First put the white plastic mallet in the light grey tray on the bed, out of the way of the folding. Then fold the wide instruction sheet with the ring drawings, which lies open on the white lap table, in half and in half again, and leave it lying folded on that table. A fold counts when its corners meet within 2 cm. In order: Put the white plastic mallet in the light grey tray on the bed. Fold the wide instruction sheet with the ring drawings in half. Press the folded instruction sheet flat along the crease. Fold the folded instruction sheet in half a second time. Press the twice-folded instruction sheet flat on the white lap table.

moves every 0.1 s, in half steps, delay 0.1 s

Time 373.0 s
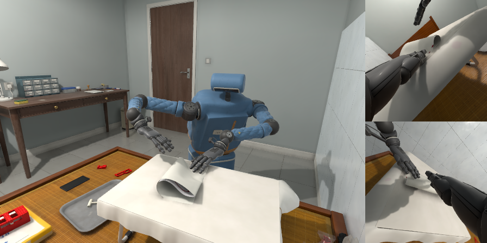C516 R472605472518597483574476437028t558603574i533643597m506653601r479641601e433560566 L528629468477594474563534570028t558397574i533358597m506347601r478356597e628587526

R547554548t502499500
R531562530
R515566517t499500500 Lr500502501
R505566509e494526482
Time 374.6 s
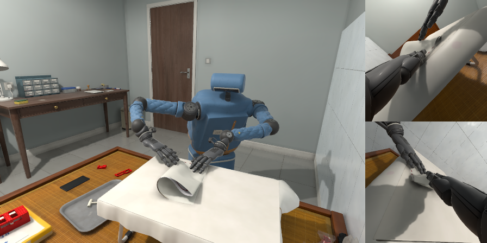C516 R476619466519597484574476437028t558603574i533643596m506653602r479640603e433563561 L528629468477594474563534570028t558397574i533358597m506347601r478356597e628587526

R493556501 Lr500501501
R498548504r500499500
R502524505r500500499
R504484506i500498502r500500499e500508496 Li500501500
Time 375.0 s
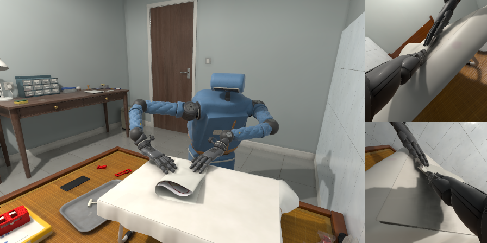C516 R475628465520596481573473437030t558603574i534644595m506655599r478644598e433566559 L528629468478594475563534570028t558397574i533357597m506347601r478356597e627587526

R503452499m500497503r500500499
R499432487r500500498 Li500500499
R493438465m500499500r500503495 Li500500499
R490456435m500501499r500499500 Lm500509510r500501500
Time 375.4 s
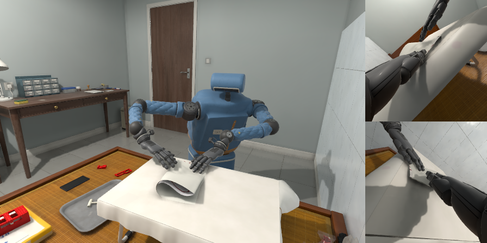C516 R474618463518597483574475437027t558603574i533642597m506652602r478641601e433566559 L528629468477594474563534570028t558397574i533357596m506347601r478356597e628587526

R487486432r500503496
R486520451 Li500500501
R485542474
R487558495
